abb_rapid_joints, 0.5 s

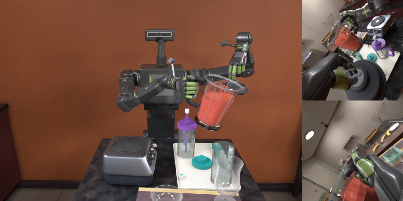R joints 77 0 -52 78 14 -44 134, 639 173 1336, 33 94 3, 94 -33 -2, 0, tips 54 100 78, 22 38 64, 5 38 55, -12 37 53, -28 43 65. L joints 135 75 -89 98 109 -93 2, 401 364 1306, 2 0 -100, -88 48 -2, 4, tips 15 -41 124, 24 -59 125, 6 -60 125, -10 -43 56, -22 -42 51. Torso joints 471. Base. Camera 1648 -31 1604, -95 -2 -31, -2 100 -1
T_ROB_R: MoveAbsJ [76.9,-0.1,-52.3,78.1,14.0,-44.0,133.6], vmax, fine, tool0;
T_ROB_R: g_MoveTo 0.0;
T_ROB_R: Set_thumb [53.9,99.9,77.9];
T_ROB_R: Set_index [21.6,37.8,63.7];
T_ROB_R: Set_middle [5.0,38.3,54.8];
T_ROB_R: Set_ring [-12.1,37.2,53.2];
T_ROB_R: Set_little [-28.5,43.5,65.1];
T_ROB_L: MoveAbsJ [134.7,74.7,-88.6,97.8,109.5,-93.4,1.6], vmax, fine, tool0;
T_ROB_L: g_MoveTo 4.0;
T_ROB_L: Set_thumb [14.9,-40.5,124.3];
T_ROB_L: Set_index [23.7,-58.8,125.4];
T_ROB_L: Set_middle [6.5,-60.3,124.7];
T_ROB_L: Set_ring [-9.9,-43.0,56.1];
T_ROB_L: Set_little [-22.0,-42.1,50.8];
Set_torso [471.4];
Set_base [0.0,0.0,0.0];

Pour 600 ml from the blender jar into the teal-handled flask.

T_ROB_R: MoveAbsJ [75.3,8.0,-53.2,82.9,11.9,-44.7,133.4], vmax, fine, tool0;
T_ROB_R: Set_thumb [54.4,100.1,78.0];
T_ROB_R: Set_index [22.5,40.1,59.6];
T_ROB_R: Set_middle [5.3,40.9,54.3];
T_ROB_R: Set_ring [-11.9,38.6,52.2];
T_ROB_R: Set_little [-28.6,44.0,64.8];
T_ROB_L: MoveAbsJ [125.6,86.4,-93.0,116.8,89.2,-71.7,19.2], vmax, fine, tool0;
T_ROB_L: g_MoveTo 0.0;
T_ROB_L: Set_thumb [17.4,-56.7,118.2];
T_ROB_L: Set_index [22.0,-48.8,121.8];
T_ROB_L: Set_middle [5.6,-52.5,121.6];
T_ROB_L: Set_ring [-10.1,-42.5,56.0];
T_ROB_L: Set_little [-21.6,-42.2,50.7];
